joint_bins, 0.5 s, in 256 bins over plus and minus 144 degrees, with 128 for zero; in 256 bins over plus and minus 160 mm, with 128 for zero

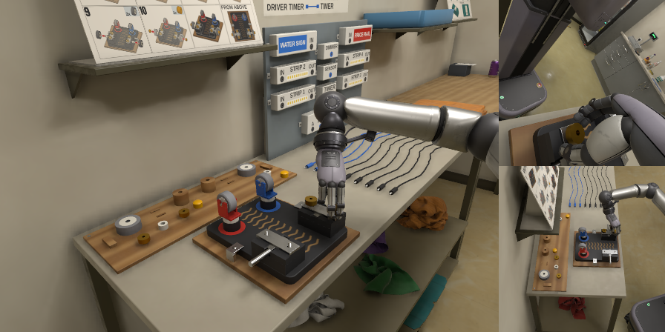R joints 147 92 40 100 -54 -99 -88, 348 -336 75, -1 -1 -100, -22 97 -1, 34, tips 13 16 105, 20 63 106, 5 63 105, -8 34 55. Torso joints 704. Base. Camera 247 249 426, 40 -82 -40, -91 -42 -5

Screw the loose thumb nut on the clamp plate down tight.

123 117 126 126 128 121 101 108 128 128 128 128 128 128 128 128 128 128 128 128 128 128 128 128
